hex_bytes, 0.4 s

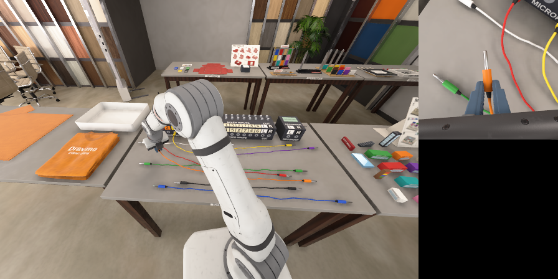R -282 566 535, -19 94 27, 80 -1 60, 13. Base. Camera 1490, 0 68 74, 100 0 0

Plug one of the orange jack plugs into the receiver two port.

98891683F6DA7F0B6EFFF800800800
